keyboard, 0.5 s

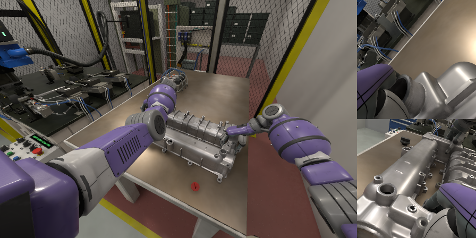R 228 450 340, -15 95 -26, -87 0 49, 32, tips 15 22 124, 19 69 125, 4 69 125, -12 70 122. L -157 439 584, -10 98 -18, 87 -1 -49, 57, tips 15 -11 125, 21 -83 125, 4 -84 125, -12 -84 121. Base. Head 26 39. Camera 1405, 0 63 78, 100 0 0

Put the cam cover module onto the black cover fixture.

R> a10 w6 x15 L> d10 s6 x15
